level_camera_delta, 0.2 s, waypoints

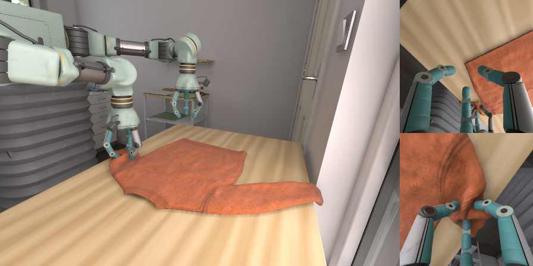R -220 274 583, 0 100 0, -89 0 46, 33, tips 0 -23 147, 22 13 146, -22 13 146. L -44 179 768, 0 100 0, 90 0 -43, 49, tips 0 33 147, 28 -16 147, -28 -16 147. Base. Camera 1050, 1 32 95, 100 -5 0

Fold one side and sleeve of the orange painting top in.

R503503498500500500493t500505500i497498500m503497500 L500500500500500500501i500500500m500500500
